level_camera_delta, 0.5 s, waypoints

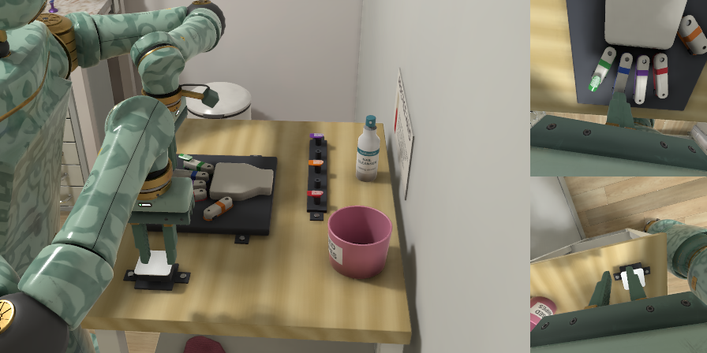R -163 625 717, 1 100 1, -100 0 8, 27. L -188 675 1033, 0 100 0, -22 0 -98, 0. Base. Camera 725, -1 57 82, 100 2 0

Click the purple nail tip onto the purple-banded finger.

R500499500 L584482533500494500500 B500500500
